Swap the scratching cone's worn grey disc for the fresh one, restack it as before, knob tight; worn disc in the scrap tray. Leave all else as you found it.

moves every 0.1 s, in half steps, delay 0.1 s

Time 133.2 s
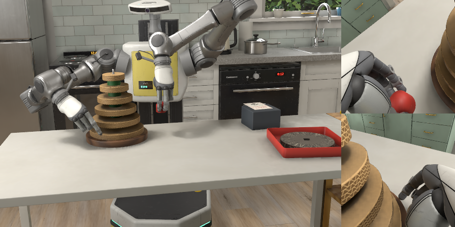C515 R431602585550582528546503411052t511504633i516597635m507547580r489543571e353591666 L488582608494597522472478593030t515472633i526427635m506426635r489456565e563492643

Rt500500501 L451404517502446499500t501483496i498511497m500508497r500499497e424446531
L450406515500446500500t500484496i498510497r500499497
L447408512499448498500t500485497i498509498m500507498
L440420498501448497500t500485497m500506498r500499499
L431432484502448499500t500484496r500499499
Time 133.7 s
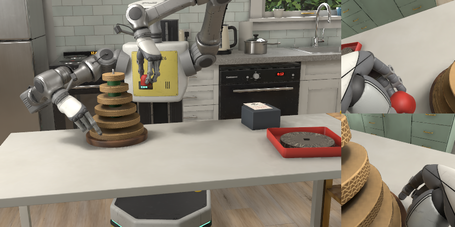C515 R431602585550582528546503411051t511504634i516597635m507547580r489543571e353591665 L474557611485597517431478569031t515474634i526427635m507427635r489454561e542480651

Rt500499500 L422442470500448500500t500485496
L420450465500450500500t500485496
L427460467500454500500t500486497
L439472473498460501500t500485497
L462488482498474501500t500485497
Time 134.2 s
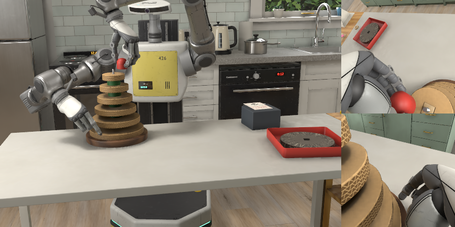C515 R431602585550582528545503411052t511504634i516597635m507547580r489543571e353591665 L453544603479597509408477531031t515473634i526427636m507426635r489454560e514484652

L482500491500488500500t500484496
Lt500485496
L502502499498500501500t500485496
Rt500500501 L503500501t500486497
Lt500486497
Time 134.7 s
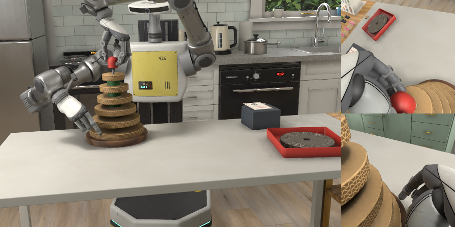C515 R431602585550582528545503411052t511504634i516597635m507547580r489543571e353591665 L449544601478597507405477522031t515473634i526427636m507426635r489454560e510486651

Lt500485497
Lt500485496
L503500501t500485496
L503504501t499485496
Rt500499500 L503506501t499485497
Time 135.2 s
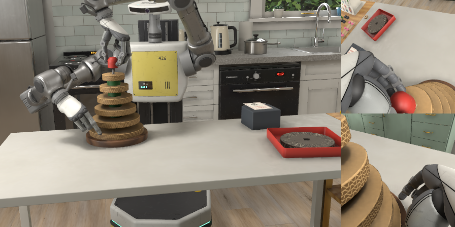C515 R431602585550582528545503411052t511504634i516597635m507547580r489543571e353591665 L449544601478597506405477523031t515473634i526427636m507426635r489454560e510486651

L501508502t499485496
Rt500500499 L501508502t499484496e494502500
L503508501t499484496
L503504501t499485496
L503502501t499485496
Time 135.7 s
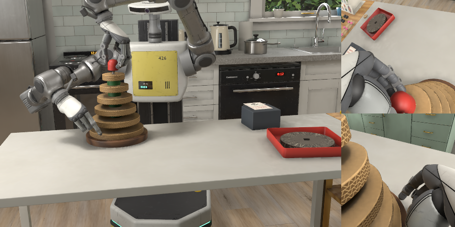C515 R431602585550582528545503411052t511504633i516597635m507547580r489543571e353591665 L449546601478597506405477523031t515473634i526427636m507426635r489454560e510486651

Lt499485496
Lt499484496
Lt499484496m500507498
L503500501t499484496i499510497
Rt500501501 L503504501t499484496
L503506501t499484496
L503508501t499484496
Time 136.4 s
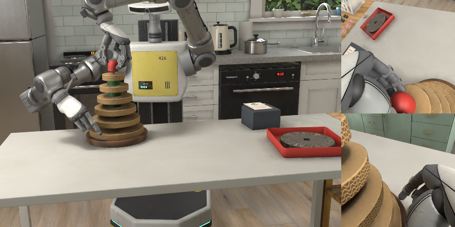C515 R431602585550582528545503411052t511504634i516597635m507547580r489543571e353591665 L449547601478597507405478523031t515473634i526427635m507426635r489454560e510486651

L503508501t499483496
Lt499483496
Lt499483496
Lt499483496
Lt499483496i498509498
L500500500500502500500t499483496
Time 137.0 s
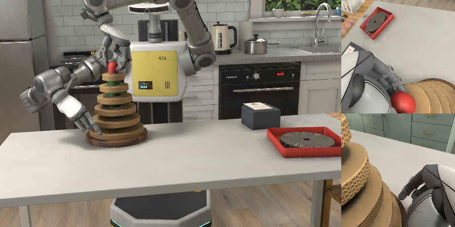C515 R431602585550582528545503411052t511504634i516597635m507547580r489543571e353591665 L449548601478597506405477523031t515474634i526427635m507427635r489454560e510486651

L500500500500516500500t499483496
L499500498500536500500t499484496
L499500498501570502500t499484496m500506498
L497500497501600502500t498484496i499508498e559496481
Rt500501500 L495500498501614502500t498484496m501505498
